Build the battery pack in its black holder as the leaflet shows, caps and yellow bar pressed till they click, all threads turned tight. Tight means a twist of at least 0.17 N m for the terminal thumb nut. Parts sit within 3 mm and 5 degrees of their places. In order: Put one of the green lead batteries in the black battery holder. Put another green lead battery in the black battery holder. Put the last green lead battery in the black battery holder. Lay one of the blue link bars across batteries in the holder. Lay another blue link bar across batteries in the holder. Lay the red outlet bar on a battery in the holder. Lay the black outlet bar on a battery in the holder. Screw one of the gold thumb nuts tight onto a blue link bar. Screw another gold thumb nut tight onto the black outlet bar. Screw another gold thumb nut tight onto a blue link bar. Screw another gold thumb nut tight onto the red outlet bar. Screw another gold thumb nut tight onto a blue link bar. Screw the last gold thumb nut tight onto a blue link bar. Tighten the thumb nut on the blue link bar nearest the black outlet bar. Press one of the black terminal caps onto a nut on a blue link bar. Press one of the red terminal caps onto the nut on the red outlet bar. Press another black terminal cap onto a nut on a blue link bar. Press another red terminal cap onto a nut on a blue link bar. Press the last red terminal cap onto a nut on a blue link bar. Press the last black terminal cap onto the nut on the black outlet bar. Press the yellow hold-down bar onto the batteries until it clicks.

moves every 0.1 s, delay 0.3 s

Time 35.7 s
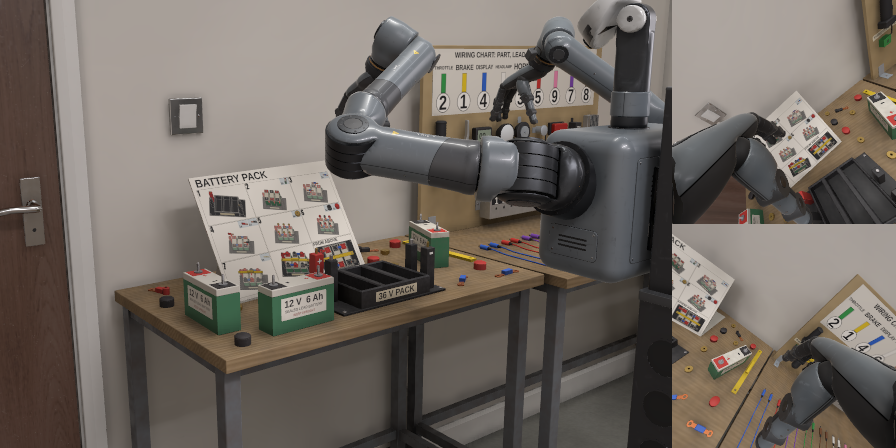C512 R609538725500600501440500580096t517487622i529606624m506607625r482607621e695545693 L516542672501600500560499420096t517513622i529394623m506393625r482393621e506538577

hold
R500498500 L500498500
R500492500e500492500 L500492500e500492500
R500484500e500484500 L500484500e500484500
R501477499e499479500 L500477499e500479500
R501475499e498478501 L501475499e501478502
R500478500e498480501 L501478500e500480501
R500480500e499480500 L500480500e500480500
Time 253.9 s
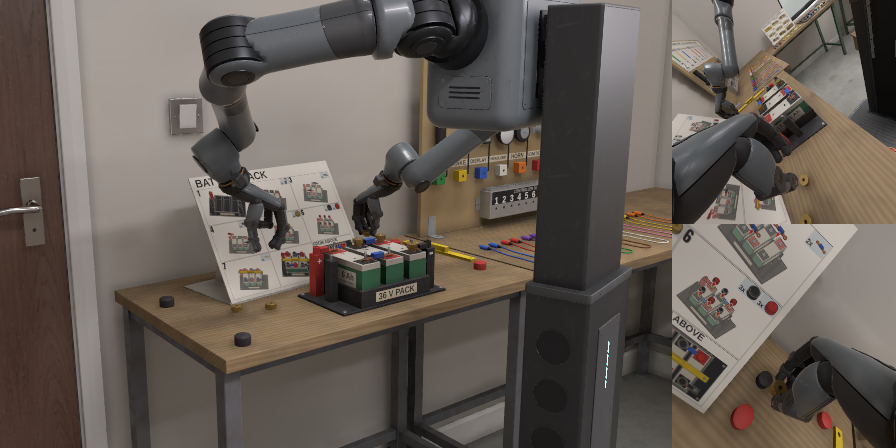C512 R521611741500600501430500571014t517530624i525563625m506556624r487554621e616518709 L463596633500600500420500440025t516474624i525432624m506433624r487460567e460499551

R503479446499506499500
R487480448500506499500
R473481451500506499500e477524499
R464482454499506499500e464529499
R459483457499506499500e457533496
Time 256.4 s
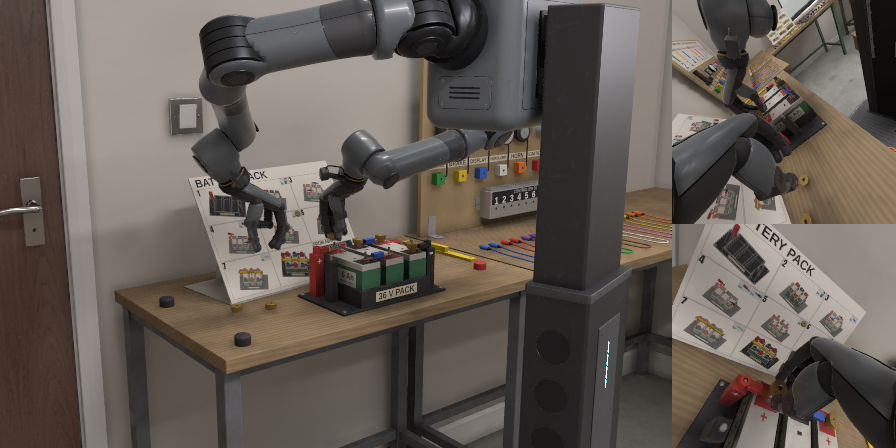C512 R497597671500600500454500589014t517529624i525563625m506556625r487554621e588540694 L463596633500600500420500439025t516474624i525432624m506433624r487460567e460499551

R500505499
R500505500
R500505500
R500505500
hold
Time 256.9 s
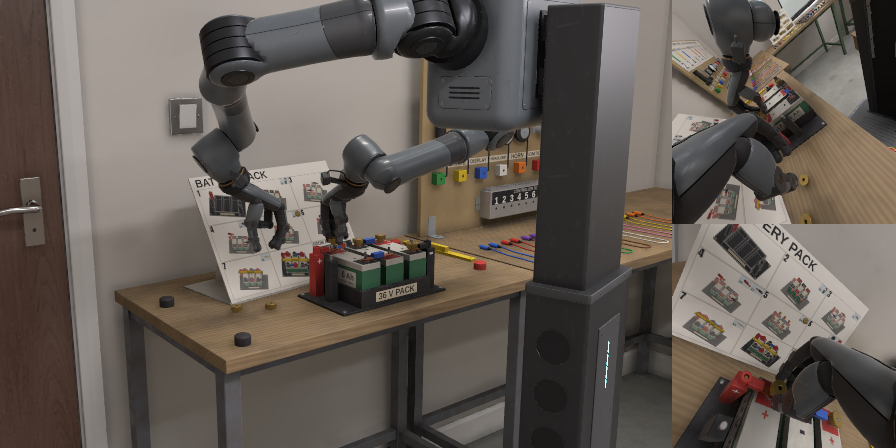C512 R498599672500600500454500589014t517529624i525563625m506556625r487554621e589541693 L463596633500600500420500439025t516474624i525432624m506433624r487460567e460499551

R500501499
Rt502511497i499493498
Rt502510498i499494498
Rt502511497i499493498m500496498
Rt501505499i500496499m500498499
R500502500t500499500i500499500m500500501
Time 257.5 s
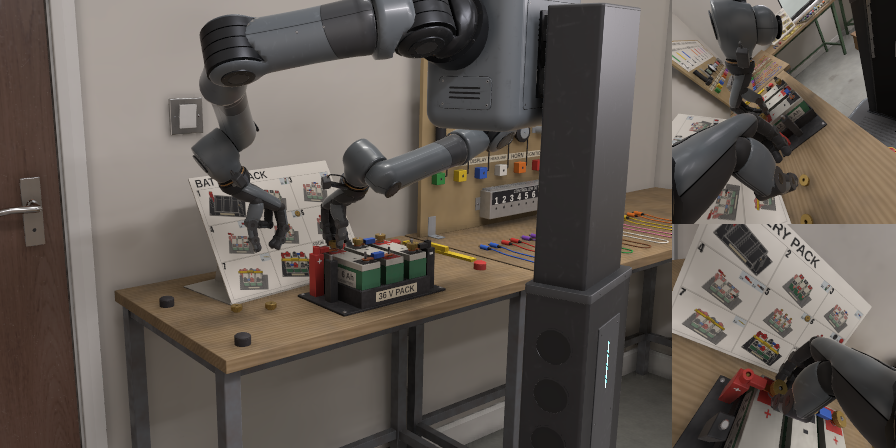C512 R498601672500600500454500589014t516529624i525563624m506557624r487554621e589541693 L463596633500600500420500439025t516474624i525432624m506433624r487460567e460499551

Ri500501500m500501500r500501500
R500500499t500499500i500502500m500502500r500502500
R491500495t500498500i500502500m500503500r500503500
R476501487t500497500i500503500m500503500r500504500e475502490
R473501479t501492500i501508500m500511499r499509500e472503487
R486501474i501508500m500513498r499513500
R503500478t500496500i500505500m500511499r499508499
R521499494m500504500r499505498
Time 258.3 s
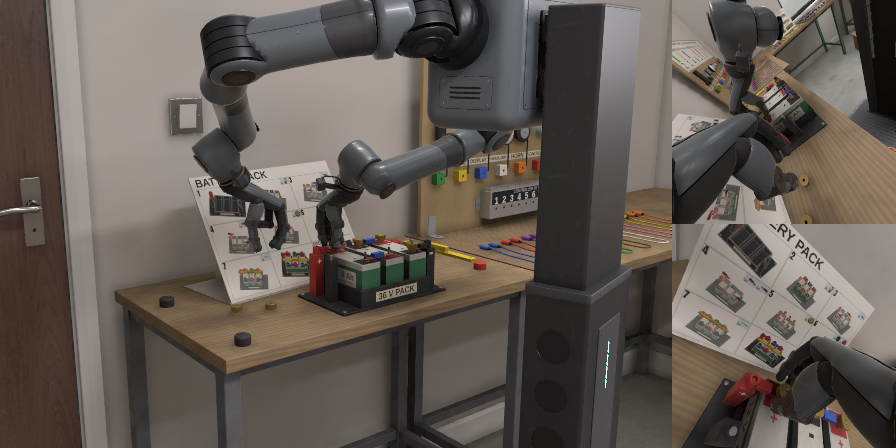C512 R493602670500600500454500589022t516526624i525566625m506563626r487557621e584542691 L463596634500600500420500440025t516474624i525432624m506433624r487460567e460499551

R532500507
R536500513t500501500r501492497e531495515
R526502521m500492499r501493498e524491515
R504501531m500489499r500497500e510490513
R488500529i499492499m500496499e497493508
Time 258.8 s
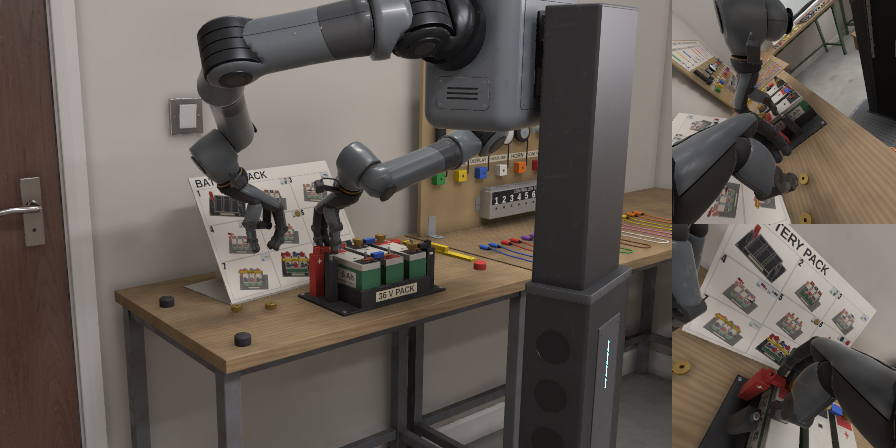C512 R495601665499600500453499588041t516520624i526574625m506580626r484580621e586543690 L462596633500600500420500439025t516474624i525432624m506433624r487460567e460499551

R479500513i500498500m500500499r500500501e486498500
R475500497m500502500e479502493
R471499486i500501500e474504488
R476499476t508510500e475506484
R492500463t506511499e484509483 L498501499
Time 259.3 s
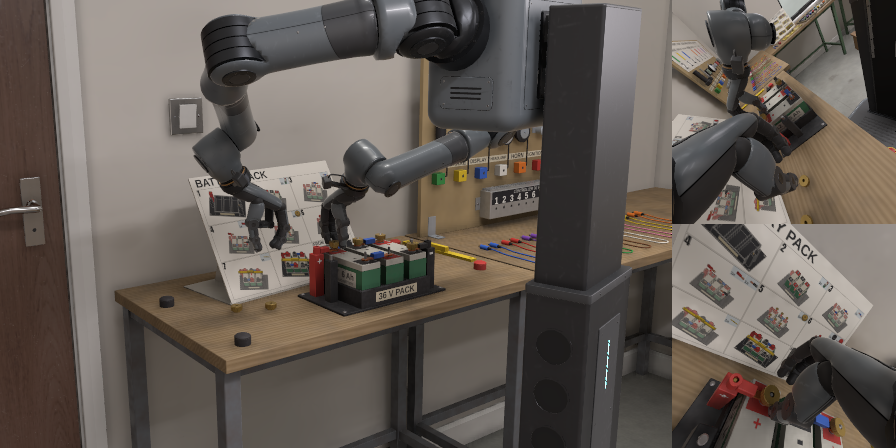C512 R497602677500600500454500589038t513517624i526572624m506571624r485574620e589540695 L463596633500600500420500440025t516474624i525432624m506433624r487460567e460499551

R510500469t505508499
R525500491t500501500 L502499500
R533500508t498498500r500496500
R537501514t498497500m500498500r501490499
R527502521r501491499e525492515
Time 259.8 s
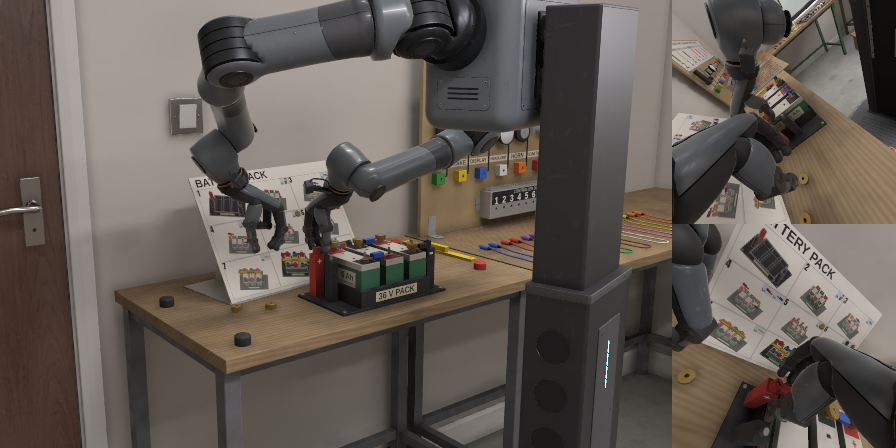C512 R490602663500600500454500589033t519523623i526573624m506573624r485577621e580543688 L462596633500600500420500439025t516474624i525432624m506433624r487460567e460499551

R505502531m500490498r500498500e509488514 L502499500
R487501528i499493499m500497499r500501500
R478499512i500498500m500500499 L499501499
R475500497m500501500 L498501499
R471499487i500501500
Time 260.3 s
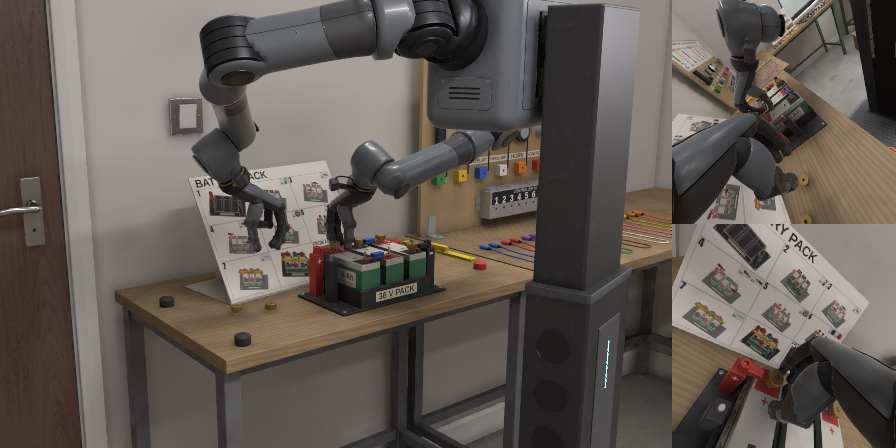C512 R501602673500600500454500589036t517521623i526574625m506573625r485571621e592540695 L463596633500600500420500439025t516474624i525432624m506433624r487460567e460499551

R476499476t507510500
R492500463t505510500e484508484
R510500469t504508500e498506492
R525499491t500501500
R533500508t498498500
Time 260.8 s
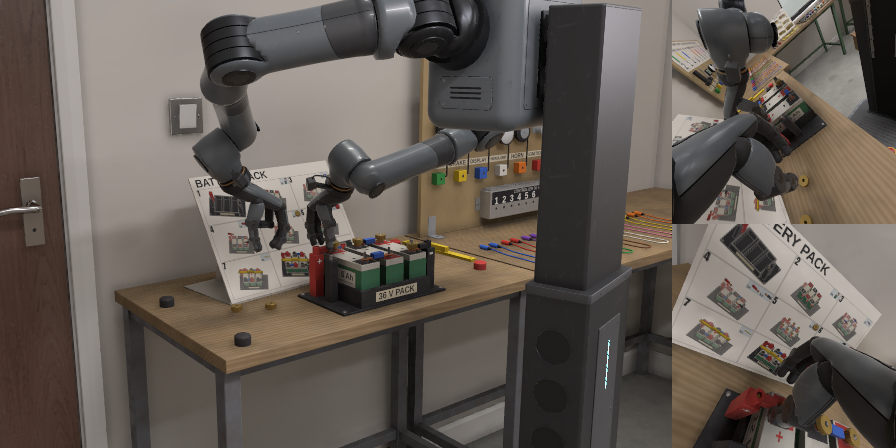C512 R489602670500600500454500589040t516517624i526573624m506573624r485573621e581541690 L463596633500600500420500440025t516474624i525432624m506433624r487460567e460499551

R538502514m500499500r501490499
R527502521m500493499r501491499 L503498500
R505502531i500496500m500490498r500498500e510489513
R487501528i499492500m500497500r500501500e495491509
R478500513i500498500e485497500
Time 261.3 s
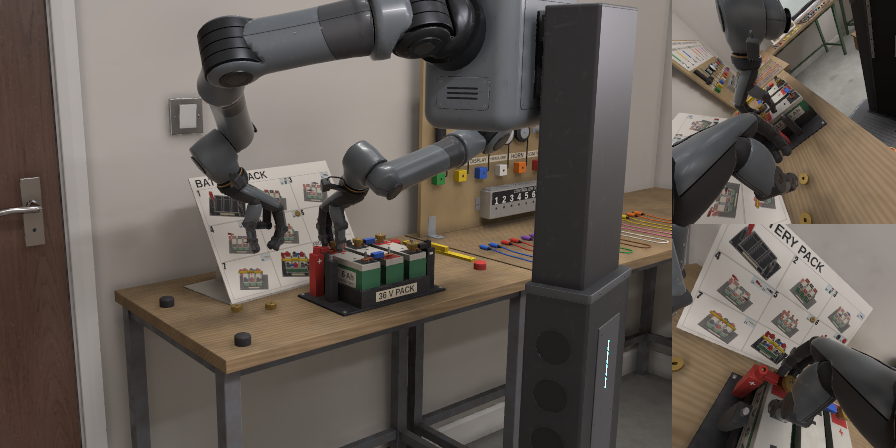C512 R499602667499600500453499588041t517521624i526577625m506581626r485574621e589542692 L462596633500600500420500439025t516474624i525432624m506433624r487460567e460499551

R475500497m500501500e479502493
R471499487m500501500e474504488
R476499476t508510500e475507484 L499501499
R491500463t506511499e484509483 L498501499
R509500468t505508499
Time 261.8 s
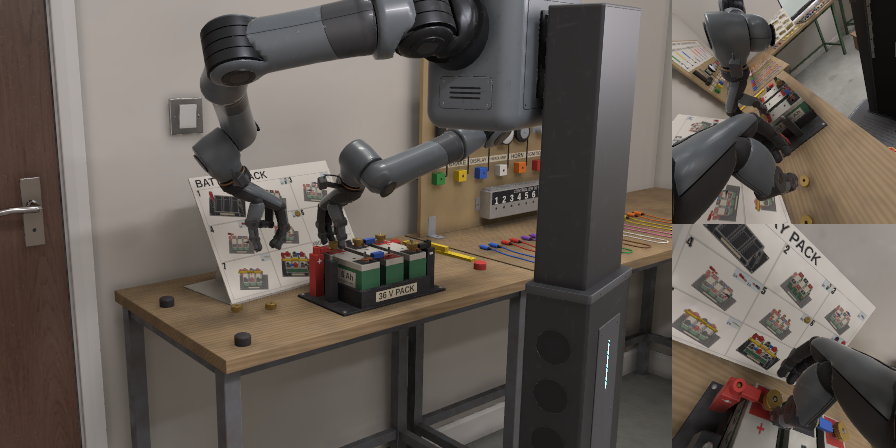C512 R495602676501600500454501589043t510512623i526572625m506572625r485573621e587539694 L463596634500600500420500440025t516474624i525432624m506433624r487460567e460499551

R525500491t500501500
R534500508t498498500
R538501514r501490499
R532502511m500493499r501491499e525494512 L503498501
R518501504m500490498r500498500
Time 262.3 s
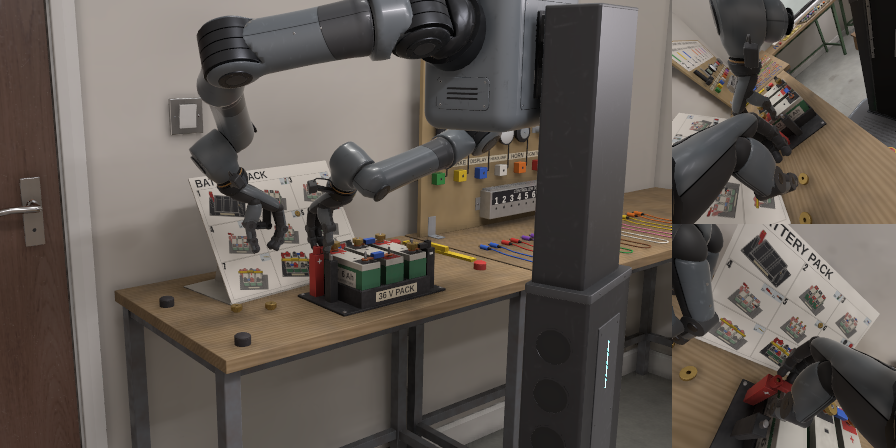C512 R492602663500600501454499589034t519523623i526573625m506574625r484582622e582543689 L462596633500600500420500439025t516474624i525432624m506433624r487460567e460499551

R508502499i499489499m500496499r500501500
R502501497i499487499m500499500
Ri499486499m500501501
Ri499484498m500501500 L500500499
R495501509i499484498m500501500r500502500
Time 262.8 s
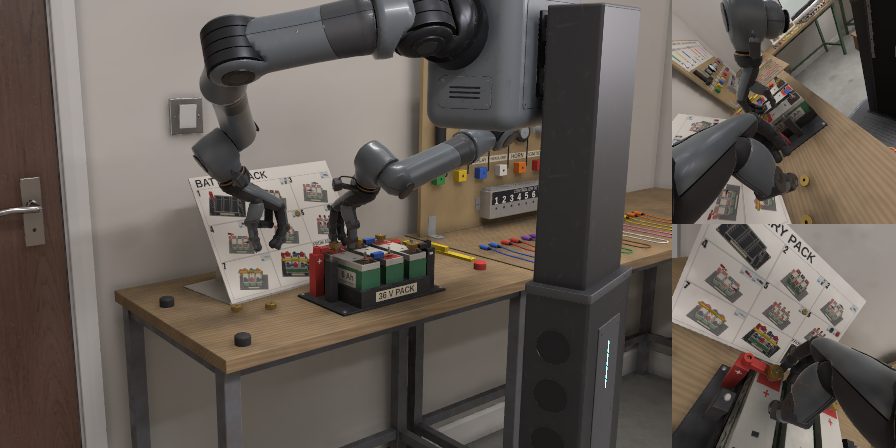C512 R504602669499600500454499589039t517521623i527582625m506572624r485572621e592541694 L463596634500600500420500439025t516474624i525432624m506433624r487460567e460499551

R487501526i498483498r500503500
R481500524i499488498
R478500510i500502500
R475500495i501508501r500499500
R471499485t505505501i501509502e472502489
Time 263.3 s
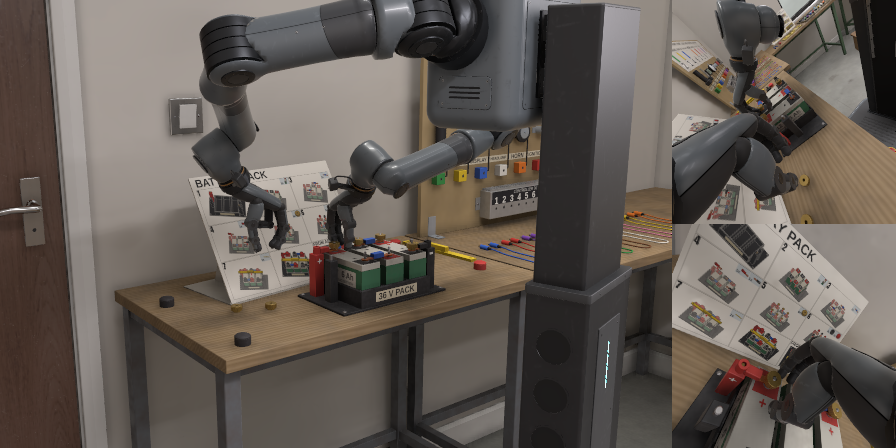C512 R501602674500600500455500589032t517521623i525566624m506573625r485573621e591540695 L463596633500600500420500440025t516474624i525432624m506433624r487460567e460499551

R478499473t509511501e476505487
R495500462t506509500e487509484
R513500473t503506500i500501500e503508493
R528499495t499500500e520502506
R535501510t498498500e529498513
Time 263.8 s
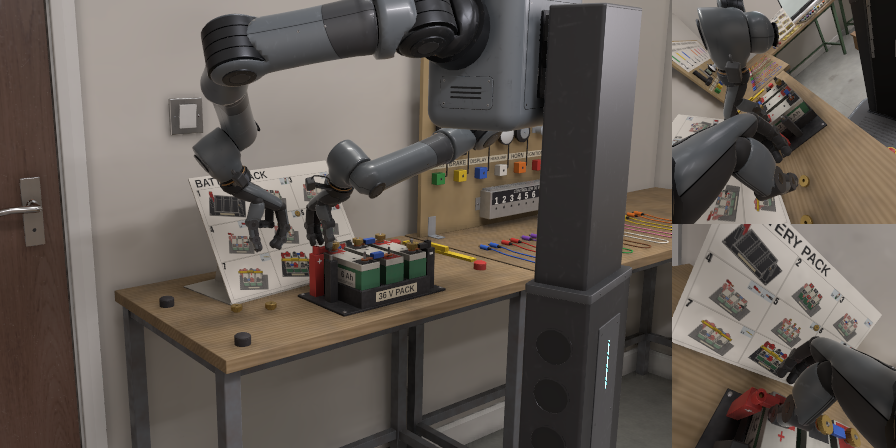C512 R489602670500600500454500589038t516518624i526572625m506573625r485573621e580541691 L463596633500600500420500439025t516474624i525432624m506433624r487460567e460499551

R537502514r501490499e532495514
R523503523m500491499r501494499e523492514 L502499500
R500502532i499493499m500491498r500499500e507490512
R483500526i499493499m500498499
R477500509i500499500
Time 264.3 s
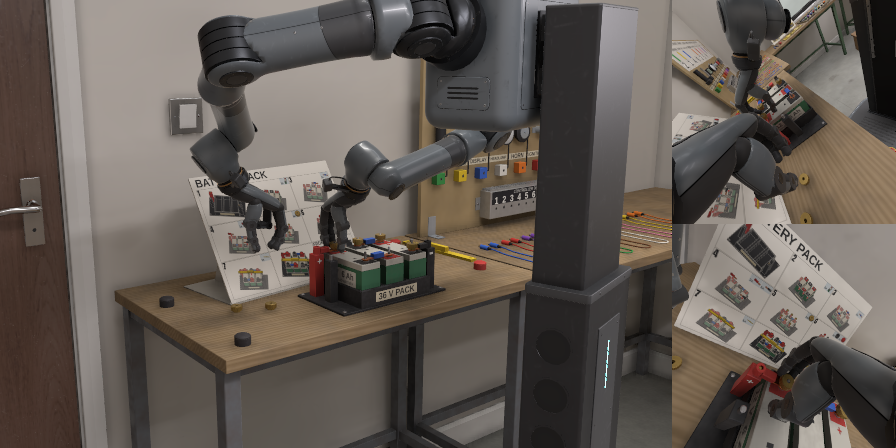C512 R500601667499600500453499588042t517521624i526579625m506580626r485574621e589541693 L463596633500600499420500439025t516474624i525432624m506433624r487460567e460499551

R475500493r500501500
R471499485 L499500499
R478499474t508510500
R495500461t505509499e486508485 L498501499
R513500472
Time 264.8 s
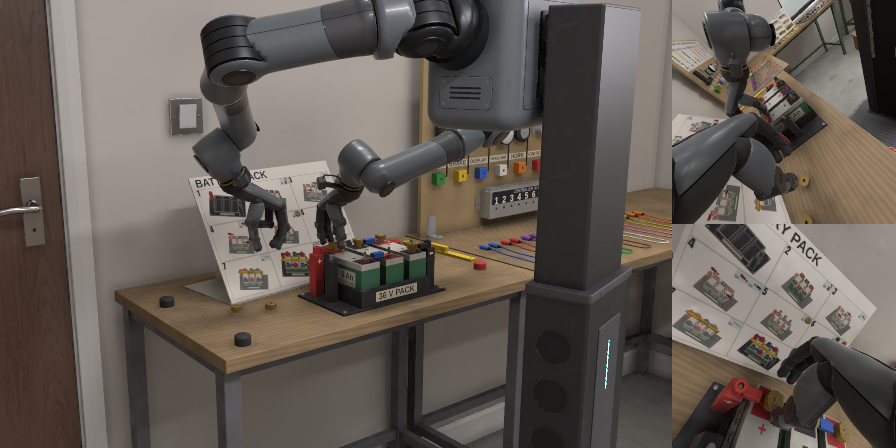C512 R494602675501600500454501589044t511512624i526572625m506572624r485573621e586539694 L463596634500600500420500440025t516474624i525432624m506433624r487460567e460499552

R527499496t500501500
R535501510t498498501r500495499 L503499501
R537502514t498498500m500499500r501489499
R524503524t499499500m500491499r501493499e522491515 L503498500
R502502534m500490499r500499500e507488514 L502498500
